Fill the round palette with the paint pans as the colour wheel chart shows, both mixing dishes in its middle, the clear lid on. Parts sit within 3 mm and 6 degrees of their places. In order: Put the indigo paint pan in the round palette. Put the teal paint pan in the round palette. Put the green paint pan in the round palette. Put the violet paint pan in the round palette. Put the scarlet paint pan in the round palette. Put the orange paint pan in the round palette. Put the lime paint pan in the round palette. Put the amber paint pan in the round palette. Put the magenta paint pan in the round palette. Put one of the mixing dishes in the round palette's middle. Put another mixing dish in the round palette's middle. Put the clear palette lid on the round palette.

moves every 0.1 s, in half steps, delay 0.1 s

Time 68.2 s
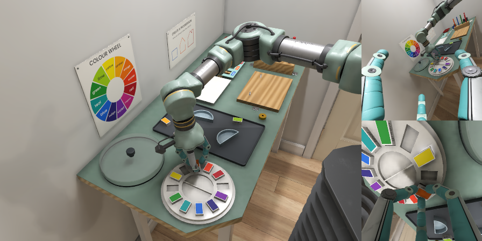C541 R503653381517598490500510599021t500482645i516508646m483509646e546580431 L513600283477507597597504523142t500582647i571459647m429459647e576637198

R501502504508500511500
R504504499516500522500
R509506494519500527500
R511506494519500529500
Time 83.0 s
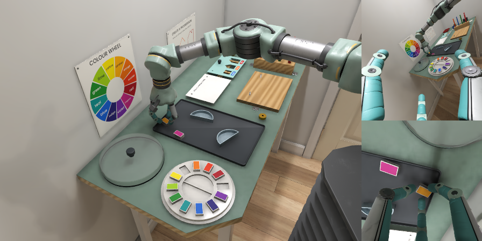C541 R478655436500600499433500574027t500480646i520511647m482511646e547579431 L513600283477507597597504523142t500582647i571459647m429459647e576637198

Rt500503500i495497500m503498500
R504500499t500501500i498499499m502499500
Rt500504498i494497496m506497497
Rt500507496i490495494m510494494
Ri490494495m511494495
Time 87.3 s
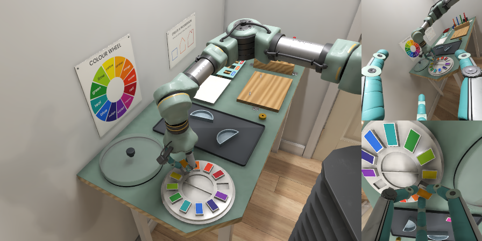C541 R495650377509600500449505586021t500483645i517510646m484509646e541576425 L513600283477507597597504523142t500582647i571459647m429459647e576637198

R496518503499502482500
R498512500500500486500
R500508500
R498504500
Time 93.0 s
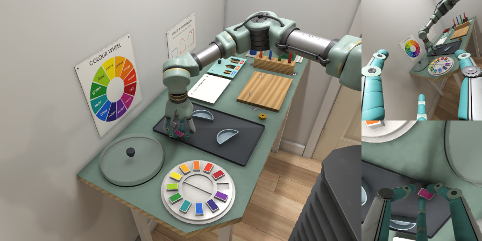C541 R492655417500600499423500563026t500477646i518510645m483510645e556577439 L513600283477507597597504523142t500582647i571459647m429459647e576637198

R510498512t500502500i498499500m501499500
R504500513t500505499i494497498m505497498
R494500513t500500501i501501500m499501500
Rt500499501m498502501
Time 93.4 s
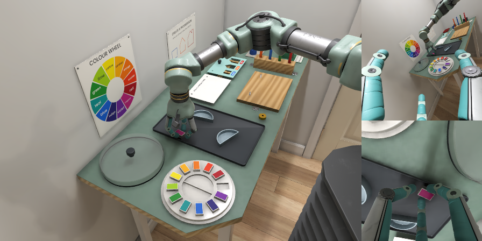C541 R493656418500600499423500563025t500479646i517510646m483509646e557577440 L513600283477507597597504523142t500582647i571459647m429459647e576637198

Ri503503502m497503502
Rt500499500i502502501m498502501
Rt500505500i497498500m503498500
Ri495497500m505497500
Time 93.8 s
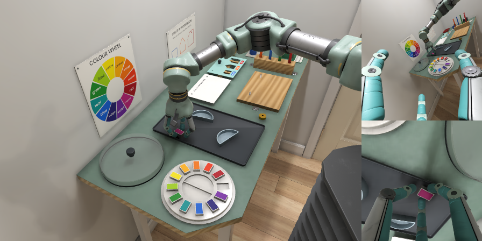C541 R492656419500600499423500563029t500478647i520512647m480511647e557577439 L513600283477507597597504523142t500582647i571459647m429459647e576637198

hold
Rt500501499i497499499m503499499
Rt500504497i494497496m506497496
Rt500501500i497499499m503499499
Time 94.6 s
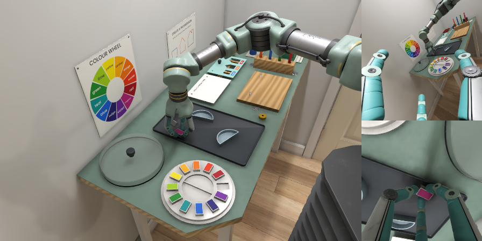C541 R492656419500600499423500563021t500483646i517509647m483508647e557577439 L513600283477507597597504523142t500582647i571459647m429459647e576637198

hold
R502494500t500506497i488495494
R502478500
R502460498
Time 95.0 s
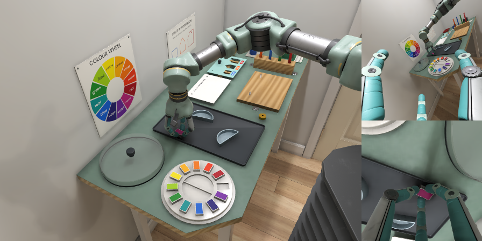C541 R492656419500600499423500563018t500485645i516508646m484508646e557577439 L513600283477507597597504523142t500582647i571459647m429459647e576637198

R505446493500508500500
R509442484500518500500
R517448471500536500500
R523460458500552500500
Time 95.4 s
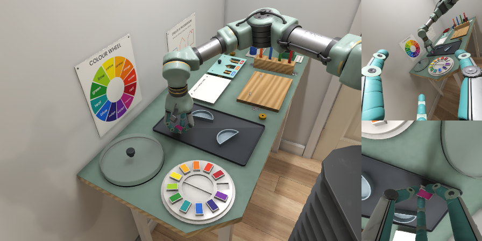C541 R492650419500600499425500566018t500485645i516508646m484508646e558574440 L513600283477507597597504523142t500582647i571459647m429459647e576637198

R531472444498568500500
R536484435498580500500
R539492429496586501500
R538496427496590501500
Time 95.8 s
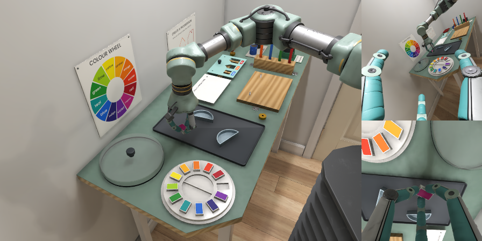C541 R496645411499600499448501586018t500485645i516508646m484508646e559573441 L513600283477507597597504523142t500582647i571459647m429459647e576637198

R538498427496592501500
R540498426496592499500
R540496426496592499500
R540496426496592499500
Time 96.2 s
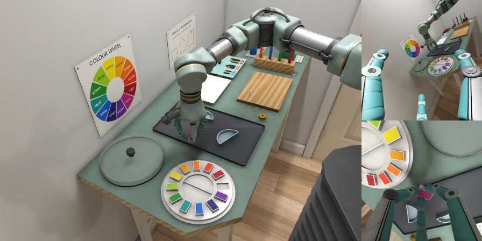C541 R501645400498600498493502600018t500485645i516508646m484508646e560575441 L513600283477507597597504523142t500582647i571459647m429459647e576637198

R540496426496594499500
R540498426494594499500
R540498426493594497500
R538498427493592497500t500505498i487496494m512495494
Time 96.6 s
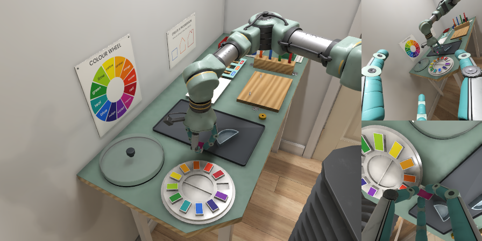C541 R507645389497600497541504591018t500485645i516508646m484508646e559578440 L513600283477507597597504523142t500582647i571459647m429459647e576637198

R538496427493592497500
R540498426495592497500
R540498426495592497500
R540498426493592495500
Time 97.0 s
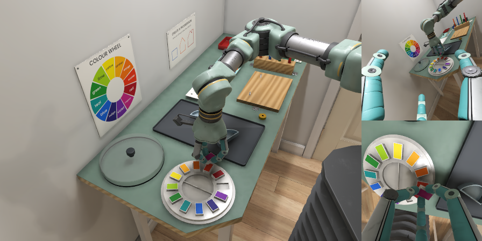C541 R513645378497600495579506562018t500485645i516508646m484508646e556582438 L513600283477507597597504523142t500582647i571459647m429459647e576637198

R535500433493586497500
R532502440493576497500
R524506453495558497500
R519508466497542496500
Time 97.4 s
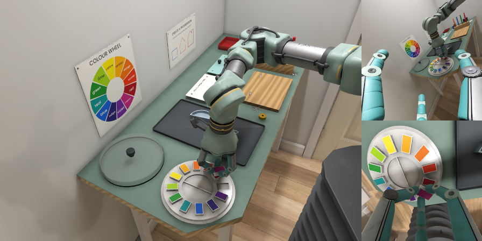C541 R519645366496600493599505516018t500485645i516508646m484508646e551587433 L513600283477507597597504523142t500582647i571459647m429459647e576637198

R513514480498526498500
R509518490m513496494
R504516497
R502512500
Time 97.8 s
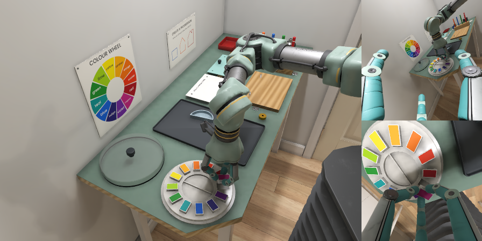C541 R520647363496600493600505502018t500485645i516508646m484508646e550590432 L513600283477507597597504523142t500582647i571459647m429459647e576637198

R502506500
hold
hold
hold
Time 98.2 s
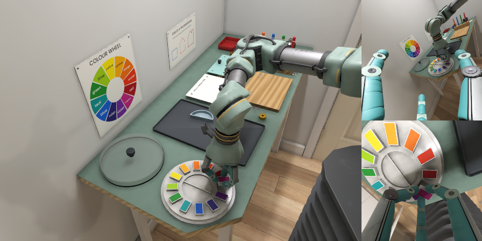C541 R520649363496600493600505501018t500485645i516508646m484508646e550591432 L513600283477507597597504523142t500582647i571459647m429459647e576637198

R500508502495500505500
R500518502489500508500
R501522504486500511500
R503520506484500511500
R503514506
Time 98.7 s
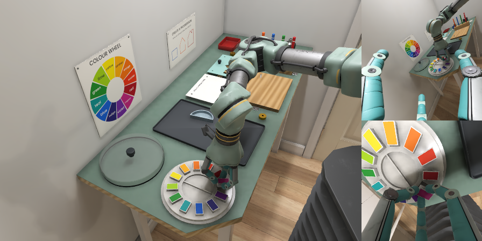C541 R520651363493599489600507501018t500485645i516508646m484508646e553593434 L513600283477507597597504523142t500582647i571459647m429459647e576637198

R505508503
R507504503
R507502505500500500500
R504502501509500492500
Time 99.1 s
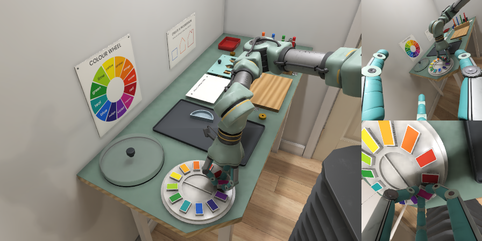C541 R520653364489598484599511500018t500485645i516508646m484508646e557595437 L513600283477507597597504523142t500582647i571459647m429459647e576637198

R501504496520500484500
R496506490527500481500
R496506490529500481500
R497502492522500486500
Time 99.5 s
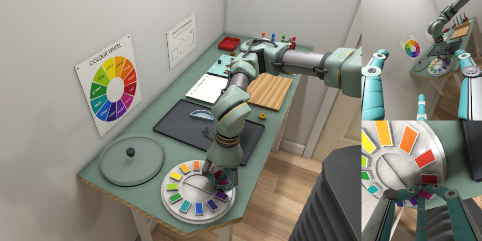C541 R520654364495599491600505501018t500485645i516508646m484508646e552594433 L513600283477507597597504523142t500582647i571459647m429459647e576637198

hold
hold
Ri488497495m513497494
hold
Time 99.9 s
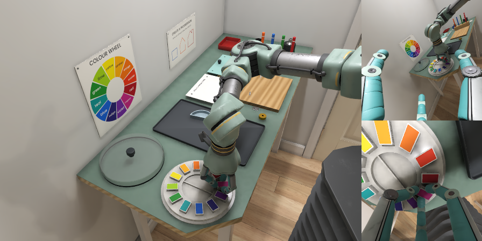C541 R520655363501600500600499501018t500485645i516508646m484508646e546593428 L513600283477507597597504523142t500582647i571459647m429459647e576637198

hold
R502498500
hold
R502500502
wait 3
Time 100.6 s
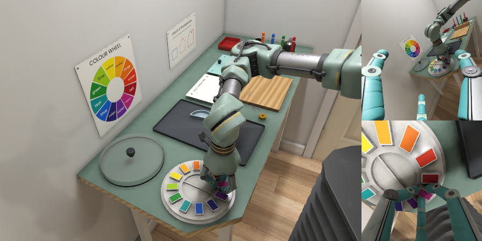C541 R520655363501600500600499501018t500485645i516508646m484508646e546593428 L513600283477507597597504523142t500582647i571459647m429459647e576637198

hold
Rt500503499i493498498m507498498
R502496500t500499500i499500500m501500500
R502494500t500498500i501501500m499501500
R502490500t500497500i502501500m498501500
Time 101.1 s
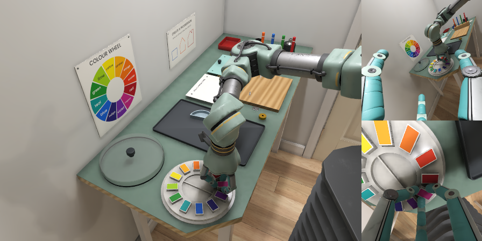C541 R520655363501600500600499501020t500484646i517509647m483508647e546593428 L513600283477507597597504523142t500582647i571459647m429459647e576637198

R502478500t500496500i503502500m497502500
R502464502t500501500i499500500m501500500
R500454514500508500500t500501500
R501452528500516500500t500501500
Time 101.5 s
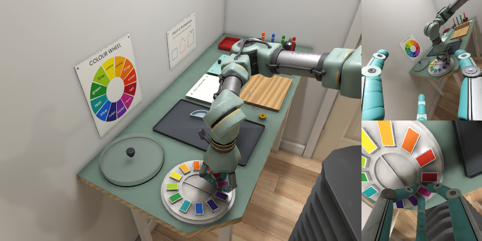C541 R520652363501600500600499501024t500482646i519510647m482510647e546591428 L513600283477507597597504523142t500582647i571459647m429459647e576637198

R497456555500532500500t500498501
R495466578500546500500
R491476603500560500500m500501500
R492486619500570500500i500501500
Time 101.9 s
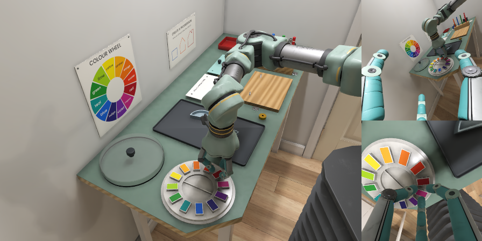C541 R519646371501600500599499484023t500481646i517509647m483509647e550587433 L513600283477507597597504523142t500582647i571459647m429459647e576637198

R490494632500576502500
R491498635502578502500
R489498638502580502500
R489496638502580500500
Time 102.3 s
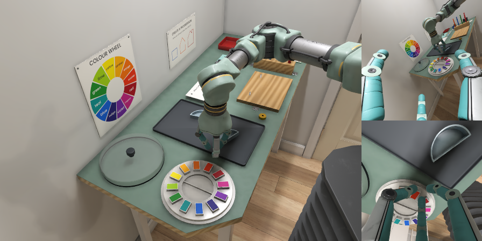C541 R517645391501600500585499448023t500481646i517510647m483510647e563586442 L513600283477507597597504523142t500582647i571459647m429459647e576637198

R489496638500580500500
R489496638500580500500
R491498637502580502500
R491498637502580502500
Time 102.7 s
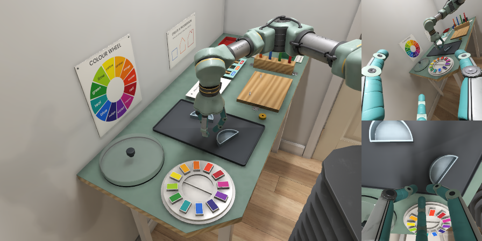C541 R515645412501600499556499417023t500481646i517510647m483510647e574584448 L513600283477507597597504523142t500582647i571459647m429459647e576637198

R491498637502580502500
R488496634500578502500
R491496623500572500500
R492498609500564500500
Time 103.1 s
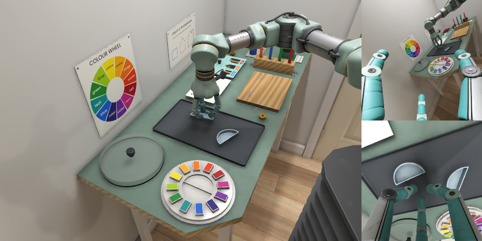C541 R513645435500600499512499401023t500481646i517510647m483510647e582583451 L513600283477507597597504523142t500582647i571459647m429459647e576637198

R494498586502550500500
R496500561502536502500
R498502535502522502500
R501504516
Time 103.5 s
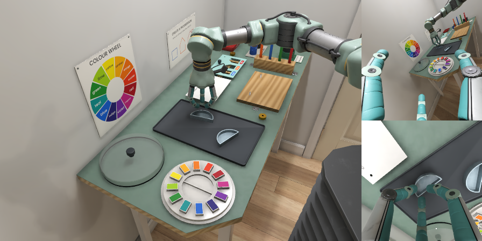C541 R512646446500600500490500400023t500481646i517510647m483510647e582583451 L513600283477507597597504523142t500582647i571459647m429459647e576637198

hold
hold
hold
hold
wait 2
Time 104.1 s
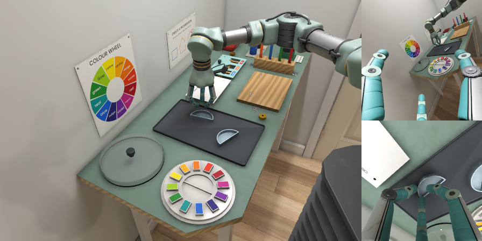C541 R512646448500600500487500401023t500481646i517510647m483510647e582583451 L513600283477507597597504523142t500582647i571459647m429459647e576637198

R502496498
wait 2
R501512496
R501530496
R503546495
R502550498t500504500i496497500m504497500
R502540498t500505500i495497500m505497500
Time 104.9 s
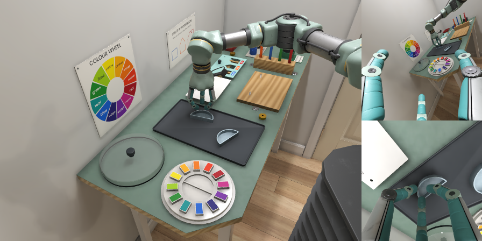C541 R512650448500600500487500401023t500481646i517510647m483510647e582584451 L513600283477507597597504523142t500582647i571459647m429459647e576637198

R502528498500500500500t500505500i495497500m505497500
Rt500505500i494497499m505497499
Rt500505500i494497499m505497499
Rt500503500m505497500
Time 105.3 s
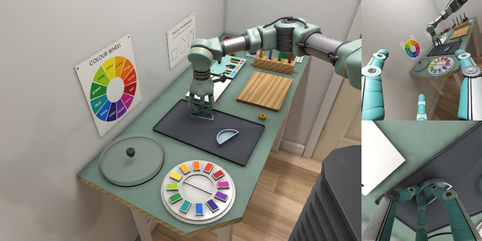C541 R512656448500600500487500401011t500487647i512507647m488507647e582586451 L513600283477507597597504523142t500582647i571459647m429459647e576637198

Rt500499500i496497500m504497500
Ri496497500m505497500
Ri496497500m505497499
Rt500505498i497498497m504497497
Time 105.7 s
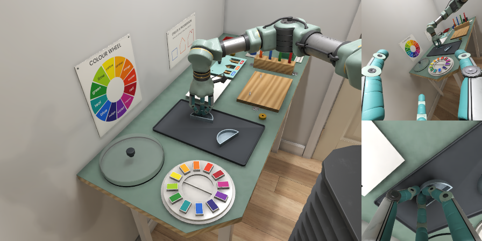C541 R512656447500600500487500401005t500487647i507505647m493505647e581586451 L513600283477507597597504523142t500582647i571459647m429459647e576637198

Rt500510496i492495494m509495494
Rt500513494i487493490m513492490
Rt500512494m513492491
R502492498
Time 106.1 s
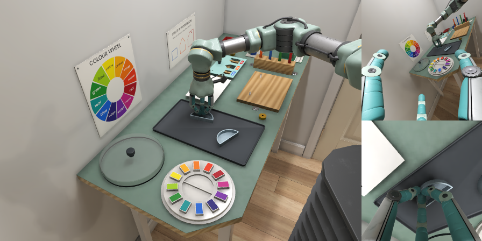C541 R512656447500600500487500401001t500489646i506504646m495504646e581586450 L513600283477507597597504523142t500582647i571459647m429459647e576637198

R502478498
R501460496
R502446486
R499440470
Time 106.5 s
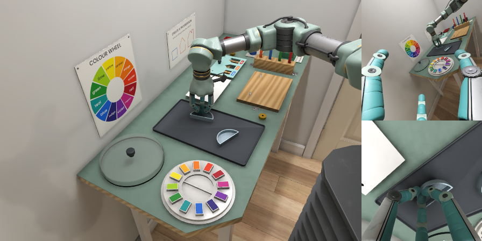C541 R512654447500600500487500401000t500489646i506504646m495504646e582586451 L513600283477507597597504523142t500582647i571459647m429459647e576637198

R499448445502502500500
R496458419502504500500
R494472395504506499500
R491482378e455504483
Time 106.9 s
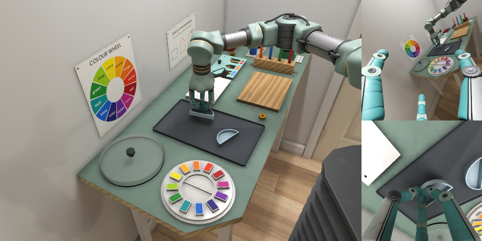C541 R511646439500600501486501401000t500489646i506504646m495504646e580584450 L513600283477507597597504523142t500582647i571459647m429459647e576637198

R491492366504506499500
R491496362502506500500
R492496359502506500500
R492496359502506500500
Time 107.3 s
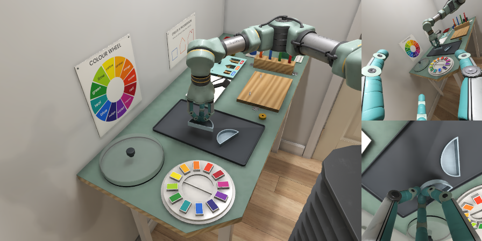C541 R510645422500600503483503401000t500489646i506504646m495504646e574585448 L513600283477507597597504523142t500582647i571459647m429459647e576637198

R492496359504508499500
R492496359
R492496359502508500500
R493498361502506500500
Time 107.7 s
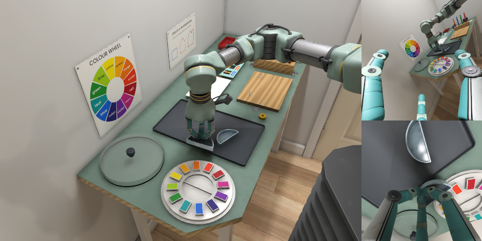C541 R508645398501600504479505402000t500489646i506504646m495504646e560589440 L513600283477507597597504523142t500582647i571459647m429459647e576637198

R493500373502506500500
R493502388502506500500
R495504412502504500500
R497506436
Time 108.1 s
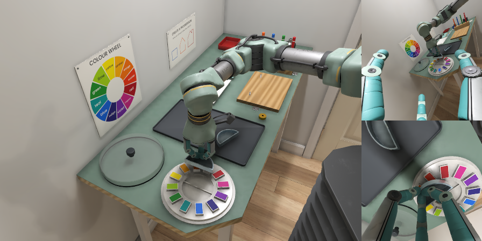C541 R507645381501600506477506403000t500489646i506504646m495504646e550591432 L513600283477507597597504523142t500582647i571459647m429459647e576637198

R500512462
R501516482
R503516493
R502512500
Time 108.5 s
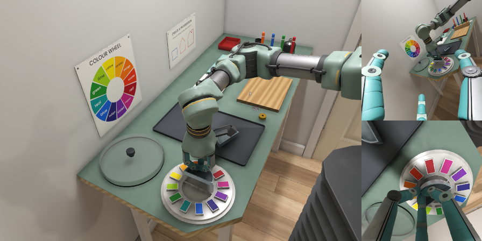C541 R506647373502600506476507403000t500489646i506504646m495504646e545594427 L513600283477507597597504523142t500582647i571459647m429459647e576637198

hold
hold
R502500500
hold
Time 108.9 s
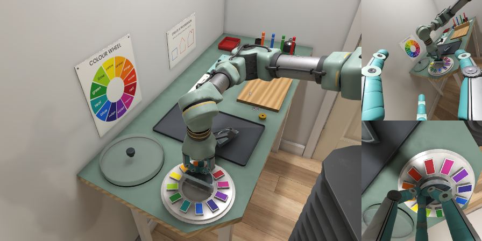C541 R506649373501600506476506403000t500489646i506504646m495504646e545595427 L513600283477507597597504523142t500582647i571459647m429459647e576637198

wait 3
R502498502
hold
hold
R504506501502502502500
R505514503503504504500
R504518501505504505500
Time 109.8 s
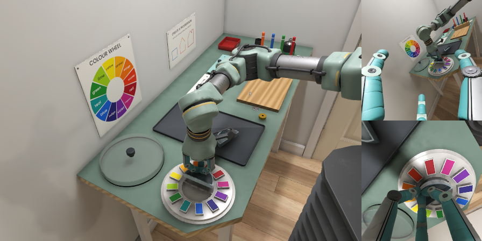C541 R506650373501600507475507403000t500489646i506504646m495504646e545595427 L513600283477507597597504523142t500582647i571459647m429459647e576637198

R504518501
R502514500
R504510497
R503506495
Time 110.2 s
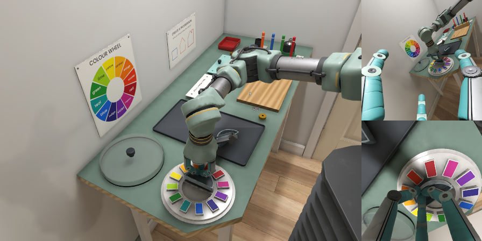C541 R506653373499600508474508404000t500489646i506504646m495504646e546597427 L513600283477507597597504523142t500582647i571459647m429459647e576637198

R503502491
R501502494497500496500
R499502496497500494500
R500502500497502494500
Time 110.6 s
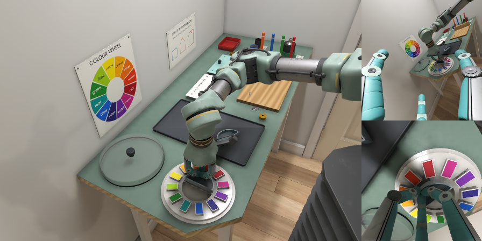C541 R506654372500600508474508404000t500489646i506504646m495504646e546597426 L513600283477507597597504523142t500582647i571459647m429459647e576637198

R500500502497500494500
R500500502
hold
hold
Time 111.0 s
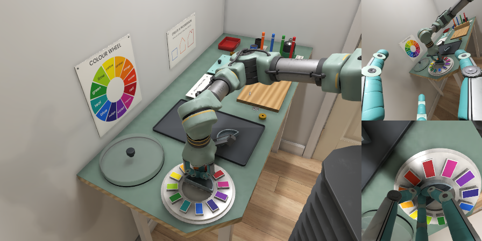C541 R506654372503600507474507404000t500489646i506504646m495504646e545598426 L513600283477507597597504523142t500582647i571459647m429459647e576637198

hold
R502496498
Rt500508496i492495494m508495494
R502496498t500500499i501500499m499500499
R502496498t500496500i507504500m492504500
Rt500495500i507503501m492504501
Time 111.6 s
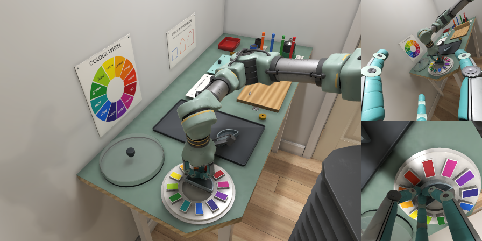C541 R506654372503600507474507404003t500488646i507505646m494505646e545598425 L513600283477507597597504523142t500582647i571459647m429459647e576637198

Rt500496500i506503501m493503501
hold
Rt500498501
R502494500
R502486500
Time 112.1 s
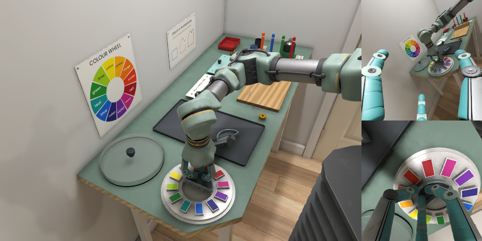C541 R506654372503600507474507404016t500484646i514508646m486508647e545598425 L513600283477507597597504523142t500582647i571459647m429459647e576637198

R502474500
R502462502t500496500i503502500m497502500
R508458511500496500500t500497500
R514458524498490500500
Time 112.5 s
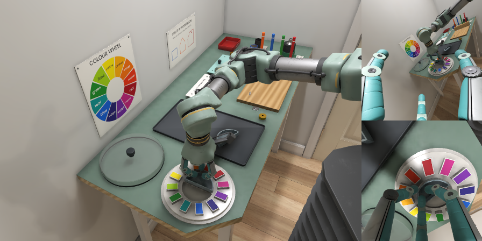C541 R506651372503600507474507404018t500483647i514508646m486508647e545596425 L513600283477507597597504523142t500582647i571459647m429459647e576637198

R526464548498482500500
R538472571496472501500
R550482591496464501500
R557490606494456501500
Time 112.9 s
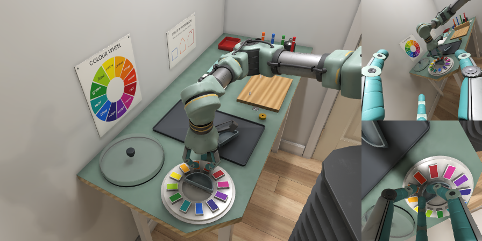C541 R509646377502600506481506402023t500481647i517510646m483510647e549592431 L513600282477507597597504523142t500582647i571459647m429459647e576637198

R562494615494454499500
R563496619494452499500
R565498619496450501500
R565498617496450501500
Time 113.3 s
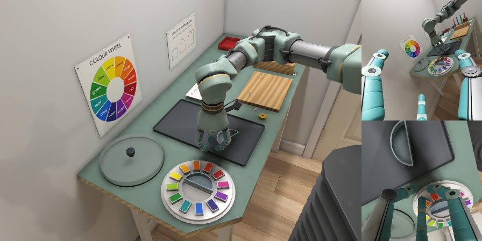C541 R517645394501600503505503400023t500481647i517510646m483510647e565588443 L513600283477507597597504523142t500582647i571459647m429459647e576637198

R559498608496454503500
R553498596496460501500
R541498574496470501500
R531498553498478500500
